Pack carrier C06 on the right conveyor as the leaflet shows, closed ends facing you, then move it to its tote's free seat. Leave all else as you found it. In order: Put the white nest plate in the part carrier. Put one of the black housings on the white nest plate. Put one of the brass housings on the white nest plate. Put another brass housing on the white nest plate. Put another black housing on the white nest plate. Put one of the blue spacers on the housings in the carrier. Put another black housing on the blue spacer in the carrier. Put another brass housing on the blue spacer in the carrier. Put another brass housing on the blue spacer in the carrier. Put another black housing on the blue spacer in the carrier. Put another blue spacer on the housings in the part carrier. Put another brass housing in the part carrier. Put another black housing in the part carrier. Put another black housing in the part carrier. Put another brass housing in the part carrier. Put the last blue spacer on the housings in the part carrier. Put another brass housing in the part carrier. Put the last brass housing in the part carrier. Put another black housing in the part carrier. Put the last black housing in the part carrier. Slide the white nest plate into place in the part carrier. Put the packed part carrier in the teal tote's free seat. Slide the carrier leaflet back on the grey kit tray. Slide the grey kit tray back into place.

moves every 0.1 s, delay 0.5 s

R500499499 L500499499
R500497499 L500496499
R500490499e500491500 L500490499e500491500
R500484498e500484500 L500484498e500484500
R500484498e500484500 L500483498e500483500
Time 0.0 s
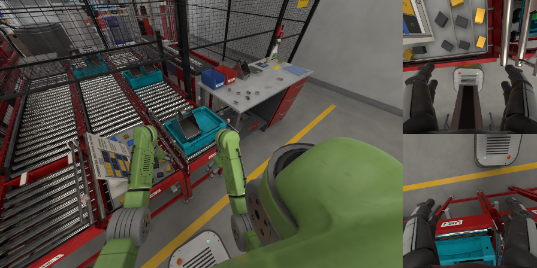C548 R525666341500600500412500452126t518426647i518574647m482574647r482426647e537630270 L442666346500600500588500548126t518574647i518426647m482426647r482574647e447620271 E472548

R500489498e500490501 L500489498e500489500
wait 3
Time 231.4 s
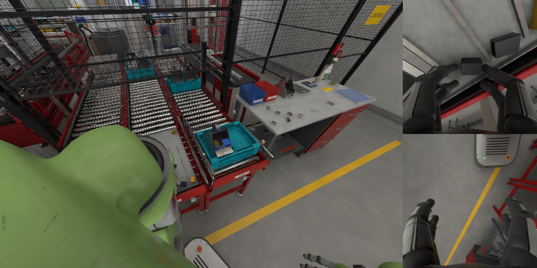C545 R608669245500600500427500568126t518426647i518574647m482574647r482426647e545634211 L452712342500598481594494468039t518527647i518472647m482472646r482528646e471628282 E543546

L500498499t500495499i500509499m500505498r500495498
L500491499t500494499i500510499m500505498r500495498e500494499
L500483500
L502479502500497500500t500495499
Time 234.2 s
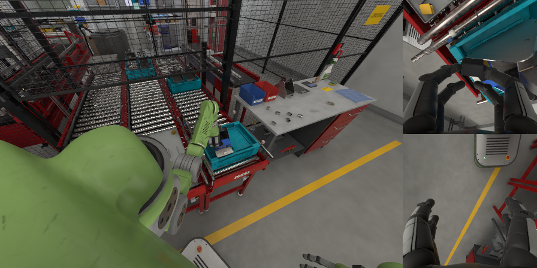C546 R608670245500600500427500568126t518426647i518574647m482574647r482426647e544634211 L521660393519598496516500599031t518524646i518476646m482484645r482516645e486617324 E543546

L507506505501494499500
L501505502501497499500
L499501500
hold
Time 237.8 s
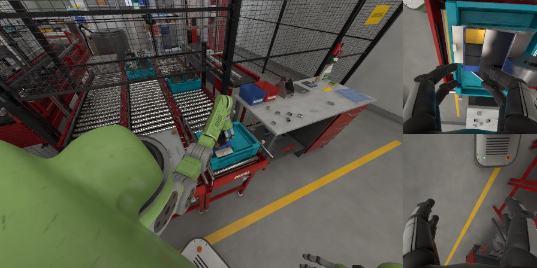C546 R607670244500600500427500568126t518426647i518574647m482574647r482426647e544634210 L537654404518598505459503591048t518532646i518468647m482468647r482532647e496613333 E543546

L442498514497487505500t500498500i500502500m500502500r500498500
L443500516497487505500t500498499i500504499m500504499r500496499
L444503516498487504500t500496499i500506499m500506499r500494499
L445505516498488503500t500500501i500499500m500500501r500501500
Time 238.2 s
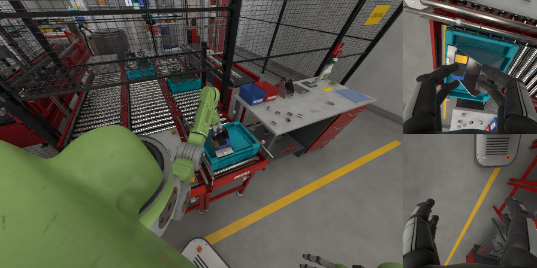C546 R608670244500600500427500568126t518426647i518574647m482574647r482426647e544634211 L515645406513599506445502583039t518528646i518473647m482472647r482527647e488610332 E543546

Re501501500 L445507516498489503500t500501501i500498501r500502501e479489514
L446510515499490503500m500497501
L450513512499492503500
L456515510500493502500
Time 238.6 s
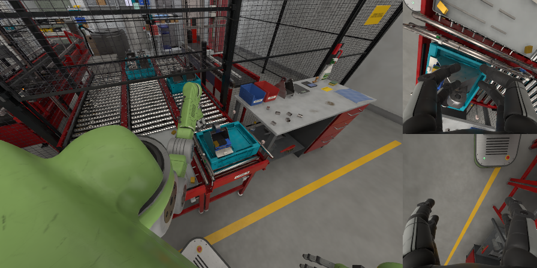C546 R608670244500600500427500568126t518426647i518574647m482574647r482426647e544634210 L489645412506600504429502570034t518525646i518476646m482475646r482524646e479607336 E543546

L464514509500494502500
L473512506500496502500
L483510503501498501500
L493508500
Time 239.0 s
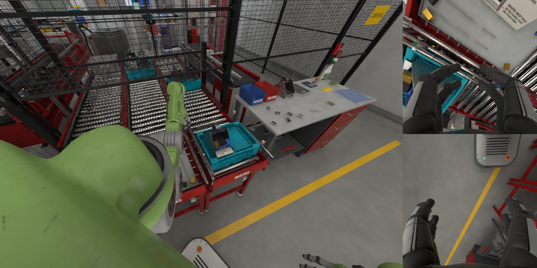C546 R608670244500600500427500568126t518426647i518574647m482574647r482426647e544635210 L465649419502600501419501558034t518525647i518475647m482475647r482525647e469603343 E543546

L498504499
hold
hold
hold
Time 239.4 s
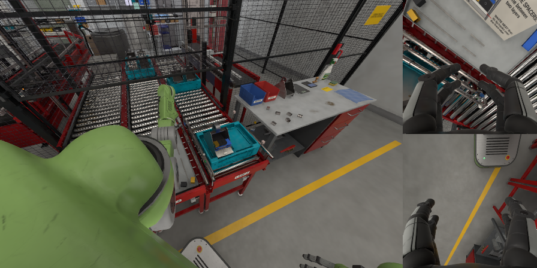C546 R608670244500600500427500568126t518426647i518574647m482574647r482426647e545635210 L452655423500600499415501552035t518525647i518475647m482475647r482525647e462601347 E543546

B501503500
B506511500
B513523500
B519535500
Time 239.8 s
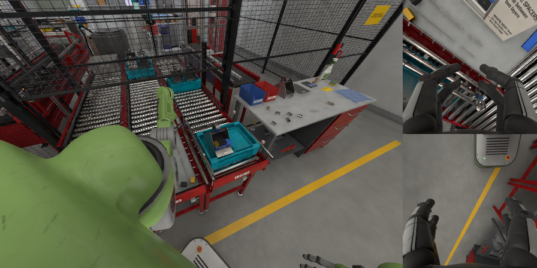C546 R608670244500600500427500568126t518426647i518574647m482574647r482426647e544635210 L450658424500600500414500552035t518525647i518475647m482475647r482525647e461602347 E543546

B523543500
B526548500
B526549501
B525547501
